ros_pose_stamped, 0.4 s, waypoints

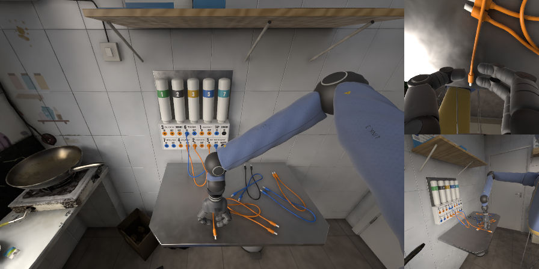R 549 6 34, -6 -2 -100, 20 -98 0, 20, tips 0 -22 158, 15 21 160, -15 21 160. Base. Head 7 31. Camera 147 10 772, 85 11 -52, 13 -99 0
pose: {position: {x: 0.5490, y: 0.0058, z: 0.0341}, orientation: {x: 0.994, y: 0.103, z: -0.032, w: 0.005}}
gripper: {position: 0.0205}
thumb: {thumb_x: 0.0000, thumb_y: -0.0222, thumb_z: 0.1585}
index: {index_x: 0.0152, index_y: 0.0208, index_z: 0.1598}
middle: {middle_x: -0.0152, middle_y: 0.0207, middle_z: 0.1602}
base: {forward: 0.0000, left: 0.0000, turn_left: 0.000}
head: {pan: 0.130, tilt: 0.537}

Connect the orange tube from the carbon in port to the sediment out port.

pose: {position: {x: 0.5531, y: 0.0067, z: 0.0008}, orientation: {x: 0.994, y: 0.102, z: -0.026, w: 0.002}}
gripper: {position: 0.0203}
thumb: {thumb_x: 0.0000, thumb_y: -0.0213, thumb_z: 0.1593}
index: {index_x: 0.0152, index_y: 0.0215, index_z: 0.1598}
middle: {middle_x: -0.0152, middle_y: 0.0204, middle_z: 0.1601}
base: {forward: 0.0000, left: 0.0001, turn_left: 0.000}
head: {pan: 0.129, tilt: 0.538}
